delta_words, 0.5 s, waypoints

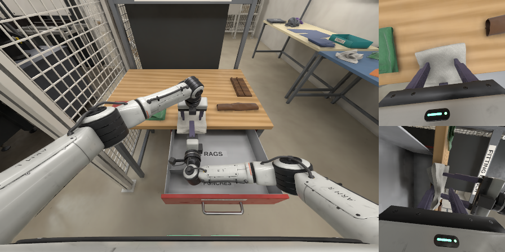R 12 498 431, 0 10 99, 0 -99 10, 46. L 13 493 495, 0 94 35, 100 0 1, 80. Base. Head 0 49. Camera 1371, 0 75 66, 100 0 0

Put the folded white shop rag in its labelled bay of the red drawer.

R down 8 near 1 tipaway 0 close 40 L down 1 tipaway 0 B500500500 E500500
